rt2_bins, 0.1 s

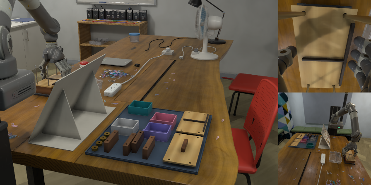R 678 181 65, 0 -1 -100, -2 -100 1, 117, tips 0 -72 176, 30 69 178, 0 69 178, -30 69 178. Base. Camera -765 -787 609, 89 30 -35, 32 -95 0

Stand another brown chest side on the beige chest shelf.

0 128 128 131 128 128 128 59 128 128 128 128 128 128 128 128 128 128 128 128 128 128 128
